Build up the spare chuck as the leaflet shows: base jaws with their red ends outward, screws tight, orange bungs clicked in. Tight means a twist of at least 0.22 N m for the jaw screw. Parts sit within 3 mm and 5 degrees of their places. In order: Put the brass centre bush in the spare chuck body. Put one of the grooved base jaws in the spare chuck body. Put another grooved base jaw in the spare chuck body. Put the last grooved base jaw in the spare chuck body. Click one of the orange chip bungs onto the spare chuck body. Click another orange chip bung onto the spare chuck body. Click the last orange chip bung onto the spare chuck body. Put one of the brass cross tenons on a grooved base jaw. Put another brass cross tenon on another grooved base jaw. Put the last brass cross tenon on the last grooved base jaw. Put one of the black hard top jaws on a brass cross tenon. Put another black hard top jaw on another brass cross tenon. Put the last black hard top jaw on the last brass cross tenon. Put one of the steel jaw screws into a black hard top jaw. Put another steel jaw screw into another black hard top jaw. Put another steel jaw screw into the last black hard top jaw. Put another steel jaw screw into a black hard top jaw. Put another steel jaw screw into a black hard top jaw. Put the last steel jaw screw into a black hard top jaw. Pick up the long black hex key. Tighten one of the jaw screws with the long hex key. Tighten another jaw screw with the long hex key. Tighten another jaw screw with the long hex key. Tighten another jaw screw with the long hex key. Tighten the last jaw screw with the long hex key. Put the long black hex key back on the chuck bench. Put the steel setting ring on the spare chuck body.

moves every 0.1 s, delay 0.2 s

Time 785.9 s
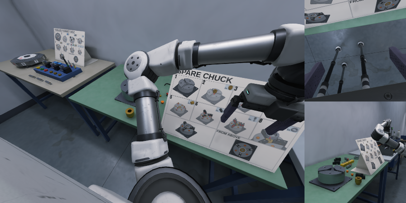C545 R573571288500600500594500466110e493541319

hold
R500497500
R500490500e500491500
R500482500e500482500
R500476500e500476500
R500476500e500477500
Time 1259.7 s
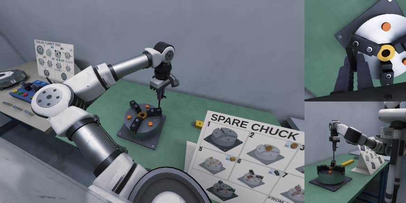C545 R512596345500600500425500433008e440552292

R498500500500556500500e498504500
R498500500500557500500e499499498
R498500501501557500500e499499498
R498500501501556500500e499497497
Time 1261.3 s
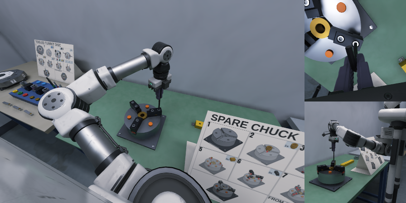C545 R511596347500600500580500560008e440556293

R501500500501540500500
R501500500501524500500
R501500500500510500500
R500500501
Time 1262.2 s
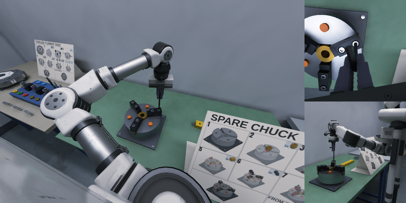C545 R512596347500600500600500497008e440557294

R500500500
hold
R500500500500502501500
hold
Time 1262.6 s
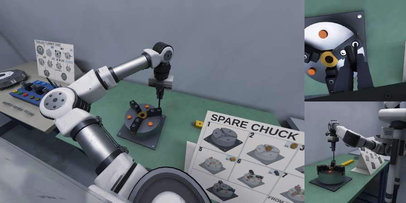C545 R512596347501600500597499477008e440557294

R500499500500499501500
R499498500500495501500
R499492500500491501500
R499486500500488500500
R498481501500481500500
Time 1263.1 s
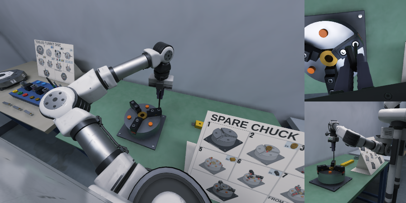C545 R512596347500600500598500482008e440556294

R496480501500471500500
R494482502500459500500e503473487
R492485502500449500500
R492488502500444500500e501482489
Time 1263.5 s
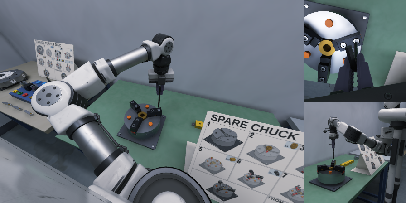C545 R511588348500600500599500515008e441550292

R491490503500443500500e499495495
R491492503500443499500e497503498
R491493503500443500500e497505499
R491494503500443500500e498501498
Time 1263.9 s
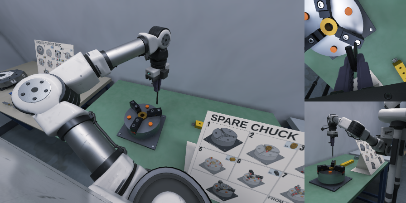C545 R507583349500600500559500581008e442543288

R491496503500443500500e498500497
R491498502500443500500e498498496
R491499502500443500500e496504498
R491500503500443500500e497500496
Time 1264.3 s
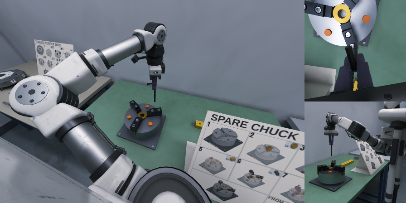C545 R503581350500600500482500598008e441543287

R490502503500443500500e496504498
R490502503500443500500e497499495
R490503502500444500500e496504497
R490504502500443501500e497500495
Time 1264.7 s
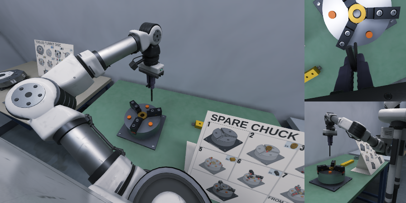C545 R499582351500600500416501554008e440544286

R489505502500443500500e496502495
R489505502500443500500e496500494
R489505501500443500500e495505496
R489505501500443500500e496503496
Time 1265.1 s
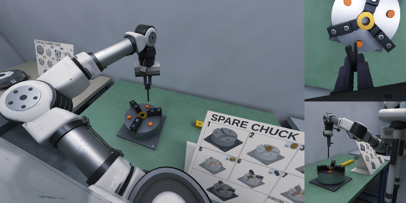C545 R495584352500600500403500476008e438545284

R489506501500443500500e496500493
R488506501500443500500e495503494
R488506500500444500500e496499493
R487506500500444500500e495501493
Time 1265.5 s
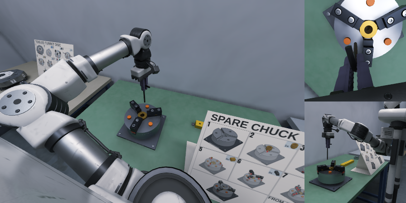C545 R490586352500600500451500413008e436546281

R488505499500447500500e496502494
R490504499500458500500e497501494
R493502500500471500500
R497501500500485500500
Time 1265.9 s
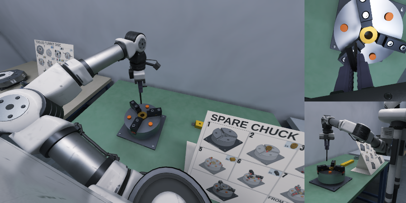C545 R485588352500600500525500403008e434546279

R499500500500494500500
R500500500
hold
hold
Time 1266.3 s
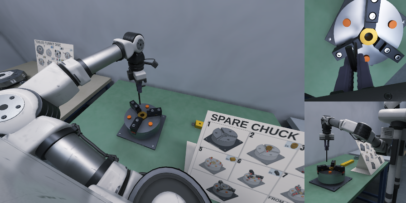C545 R484589352500600500543500410008e434545277

Re497510504
Re495520509
Re495524510
hold
hold
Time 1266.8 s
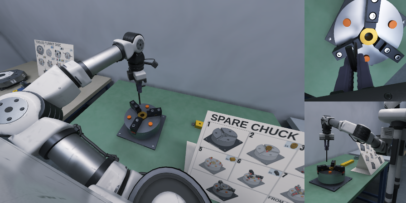C545 R484589352500600500543500410008e433549279

hold
hold
hold
B492500500
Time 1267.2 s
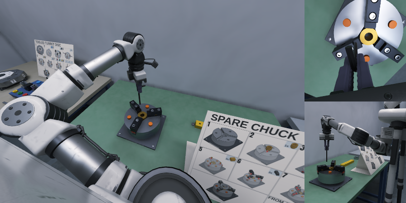C545 R484589352500600500543500410008e433552280

B478499501
B461498501
B449497501
B443497501
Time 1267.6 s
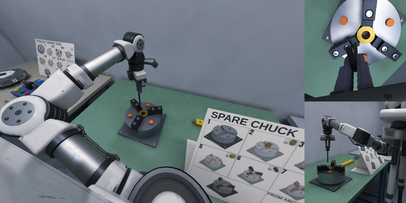C545 R484589352500600500543500410008e433552281

B445498501
B454498501
B469498501
B486499501
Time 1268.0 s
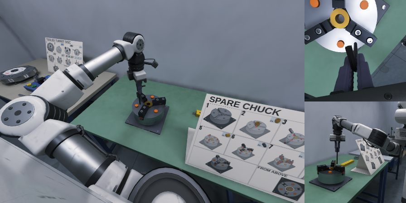C545 R484589352500600500543500410008e434552283

hold
hold
hold
hold
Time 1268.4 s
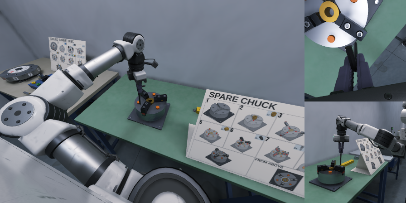C545 R484589352500600500543500410008e433552280

hold
hold
R504501499
R508503496500501500500
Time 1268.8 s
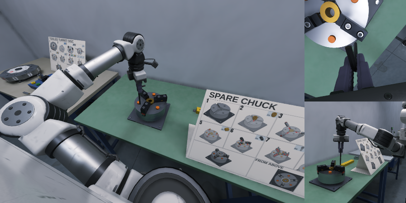C545 R484589352500600500543500410008e433552280

R512505495
R513507495500501500500
R510507497
R505506498
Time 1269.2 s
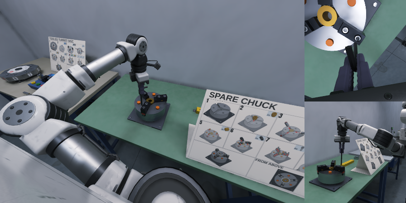C545 R488590351500600500542500409008e433552280

R501504499
hold
hold
hold
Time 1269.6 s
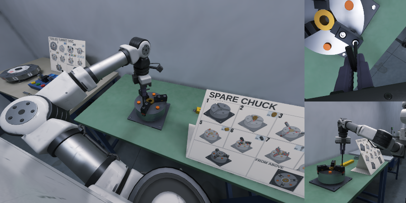C545 R490593350500600500542500409008e433553281

R500500500
R500501500
R500502500
R500503500
R500504500
R500504500
R500503500
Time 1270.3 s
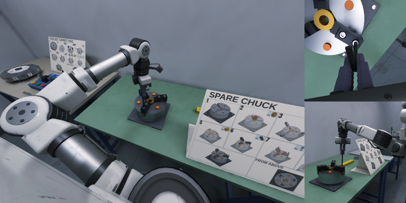C545 R489593350500600500542500409008e433554281

hold
hold
hold
R500500500500517500500e501494498
R500501499500535500500
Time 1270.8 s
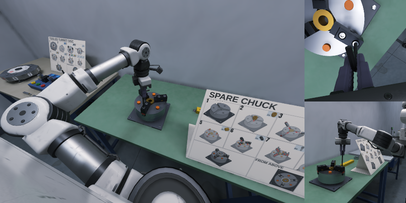C545 R490595350500600500542500409008e432554281

R500501498500548500500
R500501498500555501500e499508503
R499501498500559501500e500499499
R499500498500560500500
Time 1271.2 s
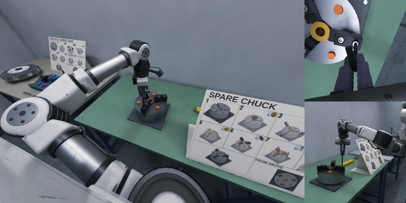C545 R490595350500600500502500400008e432555281

R498500499500560500500e499498497
R498500499500560500500
R498500499500559500500e499498497
R498500500500560500500e499499498
